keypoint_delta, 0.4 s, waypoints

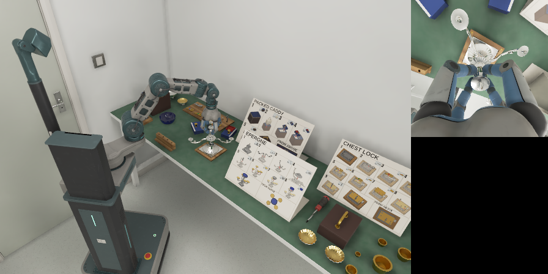R 33 1040 1399, 0 100 0, 46 0 -89, 23, tips 0 -20 156, 22 0 156, 0 22 157, -20 0 157. Base. Camera 2001, 0 62 79, 100 0 0

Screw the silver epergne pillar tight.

R503498500530500486467500511t500517491i471500483m501470482r529501482 B500500500
